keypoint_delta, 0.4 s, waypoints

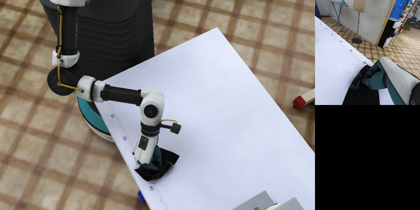R -28 1178 336, 32 92 -24, -61 0 -79, 0, tips 16 38 126, 17 51 126, 6 45 63, -10 43 56, -22 42 51. Camera 1193, -2 90 43, 100 2 0

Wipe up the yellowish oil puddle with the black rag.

R585503550500499497500499498t505544475i509461474m500500501r500500500l501499500
